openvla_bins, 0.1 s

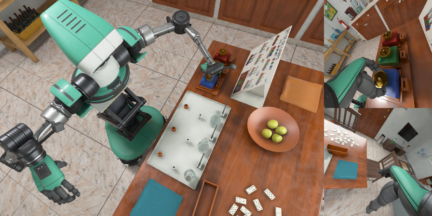R -309 238 657, 9 47 88, 53 73 -44, 96, tips 15 -12 123, 21 106 124, 4 106 125, -13 107 122, -28 104 102. L 292 -200 1206, 10 46 88, 8 88 -47, 50, tips 16 -13 125, 24 -78 126, 6 -78 126, -10 -40 66, -21 -39 59. Base. Camera 1092, -10 -47 -88

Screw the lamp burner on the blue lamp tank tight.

128 128 128 128 128 128 255 128 128 128 128 128 128 128 128 128 128 128 128 128 128 128 128 128 128 129 133 138 93 128 124 128 128 128 128 128 128 128 128 128 128 128 128 128 128 128 128
